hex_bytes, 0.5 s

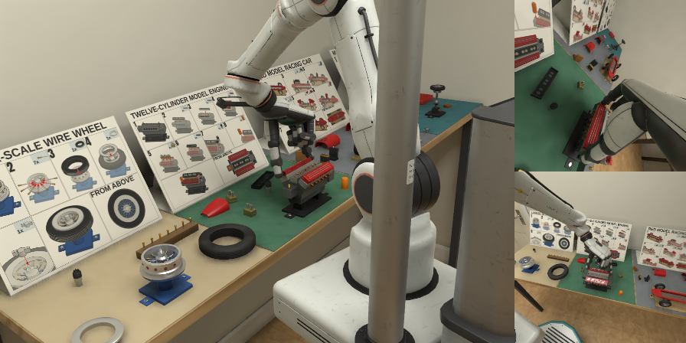R 76 523 1325, 20 97 -16, 64 -1 77, 86, tips 21 -6 178, 22 138 180, 9 64 89, -14 61 80, -32 60 72. Base. Camera 641, -2 38 92, 100 5 0

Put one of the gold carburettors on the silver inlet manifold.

7F47FD6458008008005BD7FE7E17F27FF82F7F38007DE8C28067DA8948067CE881800800800
